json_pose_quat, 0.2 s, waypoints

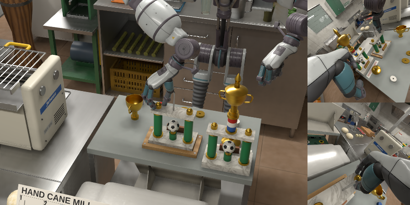R 715 -144 197, -1 -1 -100, 51 -86 1, 26, tips 21 35 153, 34 81 154, 9 81 154. L 578 271 284, -1 0 -100, -86 51 1, 29, tips 24 -24 133, 24 -92 135, 9 -54 93. Base. Camera 2157 236 1273, -78 -22 -58, -27 96 0
{"right": {"position": [0.715, -0.144, 0.197], "rotation": [0.006, 0.964, 0.264, -0.004], "gripper": 0.026, "thumb": [0.021, 0.035, 0.153], "index": [0.034, 0.081, 0.154], "middle": [0.009, 0.081, 0.154]}, "left": {"position": [0.578, 0.271, 0.284], "rotation": [0.002, 0.495, -0.869, -0.002], "gripper": 0.029, "thumb": [0.024, -0.024, 0.133], "index": [0.024, -0.092, 0.135], "middle": [0.009, -0.054, 0.093]}, "base": [0.000, 0.000, 0.000]}

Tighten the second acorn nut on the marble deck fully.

{"right": {"position": [0.715, -0.145, 0.198], "rotation": [0.005, 0.752, 0.659, -0.001], "thumb": [0.020, 0.035, 0.153], "index": [0.034, 0.081, 0.155]}, "left": {"rotation": [0.001, 0.500, -0.866, -0.001], "gripper": 0.030, "thumb": [0.024, -0.023, 0.134], "index": [0.025, -0.093, 0.136], "middle": [0.009, -0.055, 0.092]}}
